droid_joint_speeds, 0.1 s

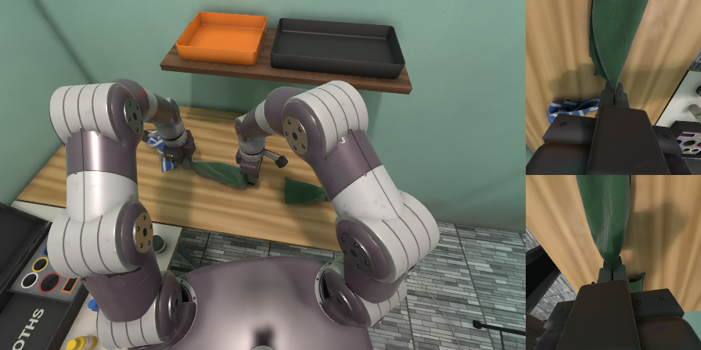R joints -26 15 35 87 0 41 -45, 419 -17 843, 1 1 -100, 94 -33 1, 7. L joints 1 27 22 86 0 45 -110, 490 199 843, -1 0 -100, -95 33 1, 7. Torso joints 596. Base. Head -6 56. Camera 13 -6 1460, 55 -6 -83, -10 -100 0

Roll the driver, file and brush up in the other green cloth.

[0.00, 0.00, 0.00, 0.00, 0.00, 0.00, 0.00, 0.95, 0.00, 0.00, 0.00, 0.00, 0.00, 0.00, 0.00, 0.93, 0.000, 0.000, 0.000, 0.00, 0.00, 0.00]
